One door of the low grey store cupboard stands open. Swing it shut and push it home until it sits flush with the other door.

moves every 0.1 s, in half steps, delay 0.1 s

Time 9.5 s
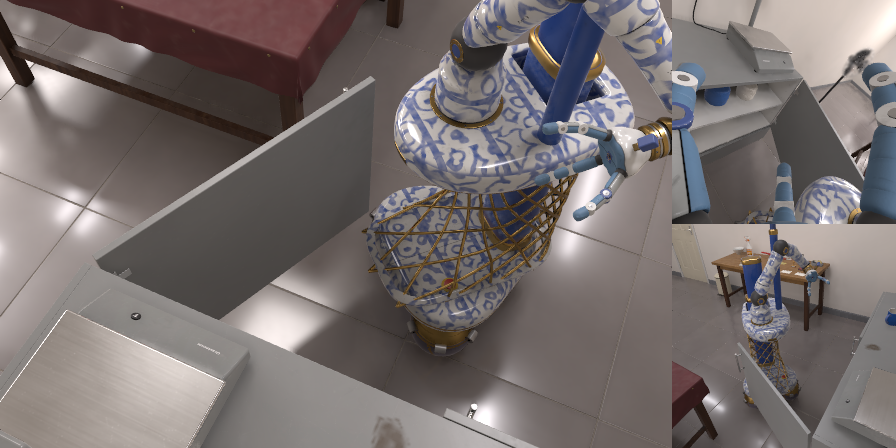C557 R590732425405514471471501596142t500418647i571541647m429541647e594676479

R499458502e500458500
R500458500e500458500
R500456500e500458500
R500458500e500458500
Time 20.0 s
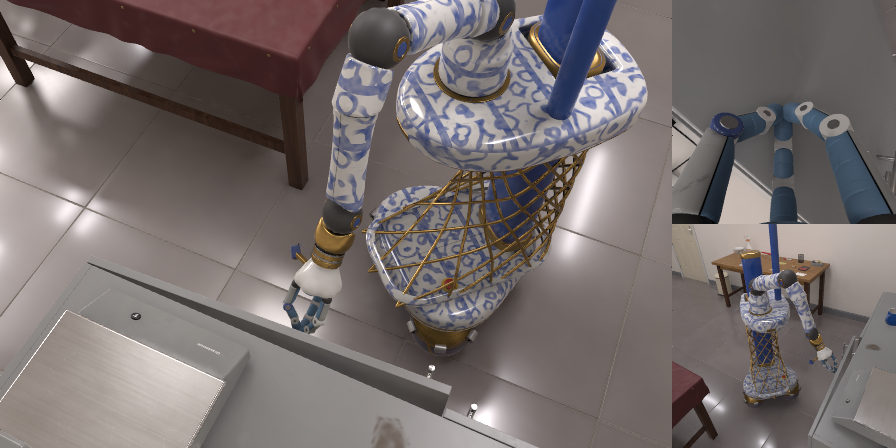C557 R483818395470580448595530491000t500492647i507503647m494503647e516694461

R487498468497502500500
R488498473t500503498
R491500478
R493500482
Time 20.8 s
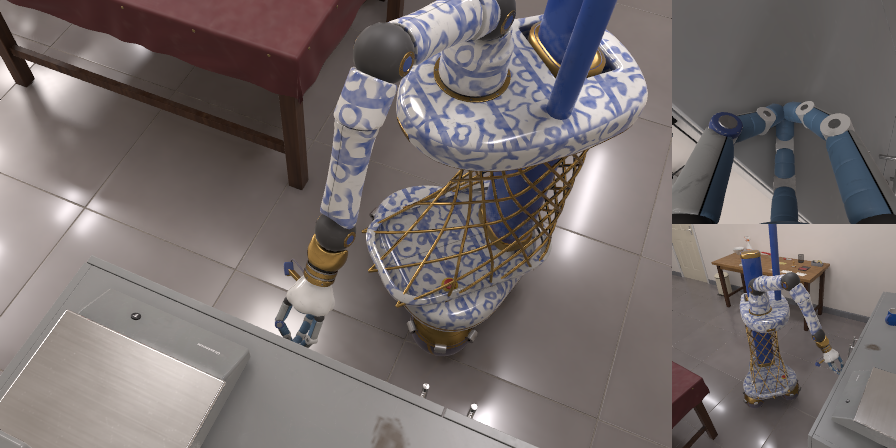C557 R480818387469579448595530490000t500493646i507503647m495504647e518698458

Rt500527481i464480466m533479467
hold
hold
R502496501t500514492i474486480m522485481
R508492513t500475508i511508504m486506505
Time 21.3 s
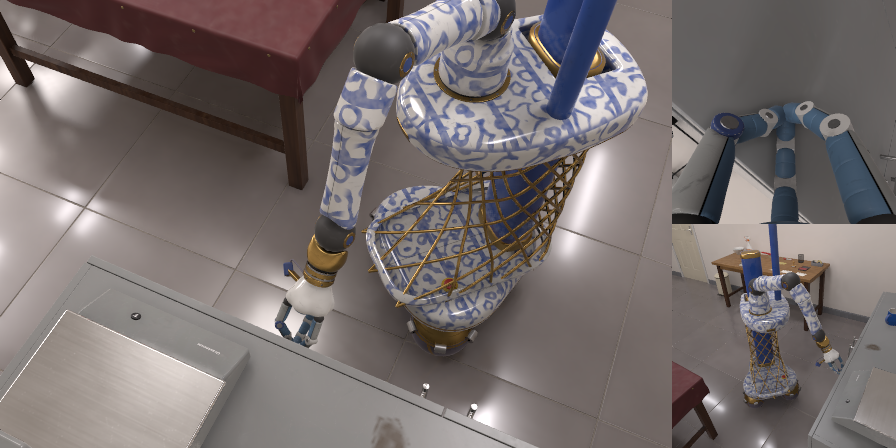C557 R480818386469579448595530490000t500495645i506502647m497504646e518698457

R520482540t500438506i551531505m448528506
R531472568t500432503i559536502m440534503e491450538
R537462580t500450496i554532496m445532496
R538458583t500474493
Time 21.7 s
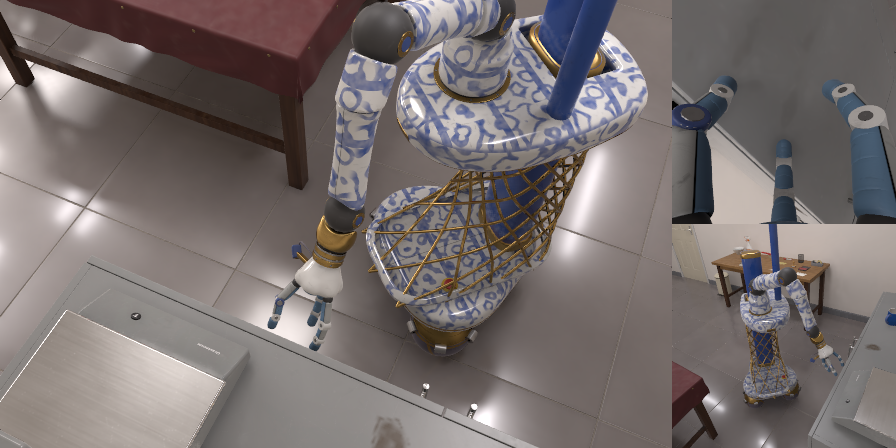C557 R485813397469579447595531490106t500434652i552530653m450529653e517691462

R535456576
R531458568t500495498
R525468551
R514478531
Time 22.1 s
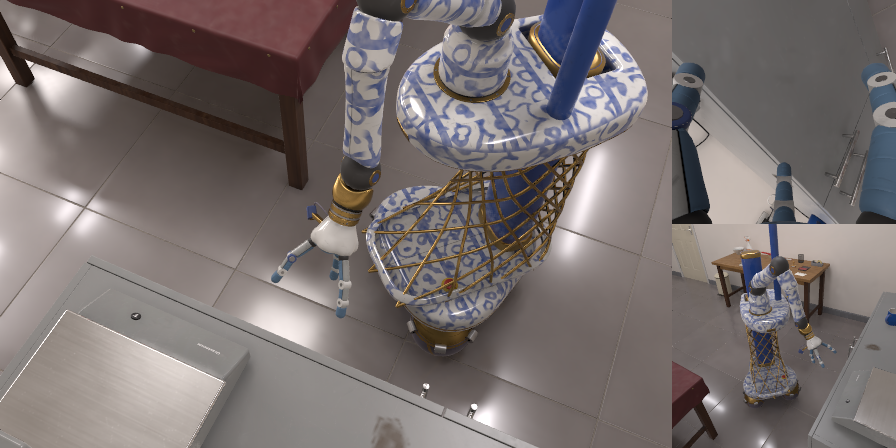C557 R492804412468579447594531490142t500418647i570541647m430541647e519678471

R506488515
hold
hold
hold
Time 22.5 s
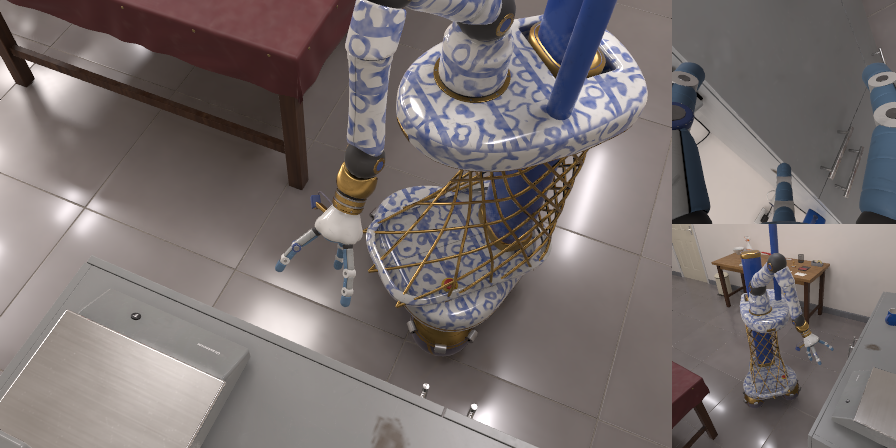C557 R493802415469579447595531490142t500418647i571541647m429541647e520675474

hold
hold
hold
hold
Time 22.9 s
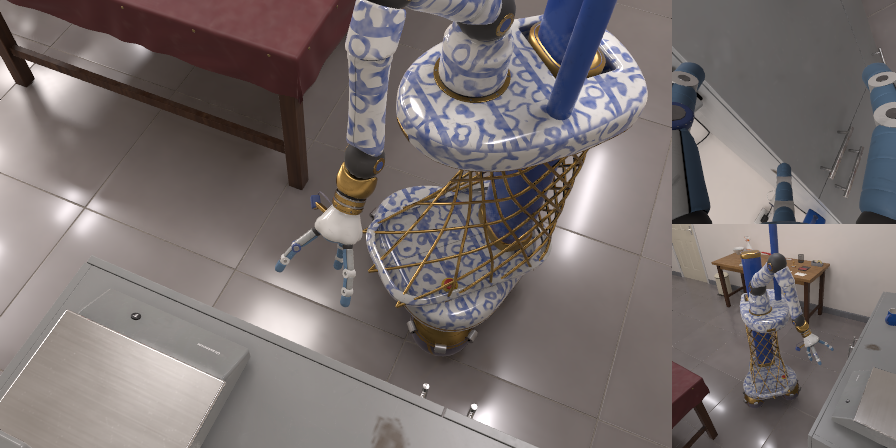C557 R493802415469579447595531490142t500418647i571541647m429541647e520675474

hold
hold
hold
hold
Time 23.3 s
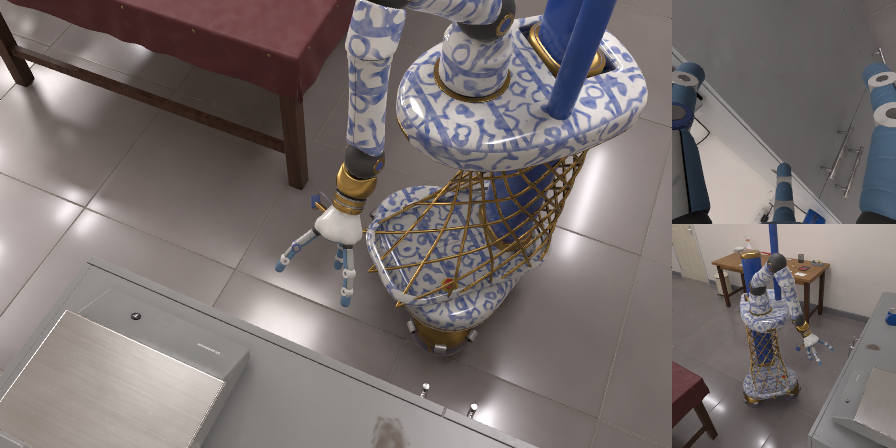C557 R493802415469579447595531490142t500418647i571541647m429541647e520675474

done
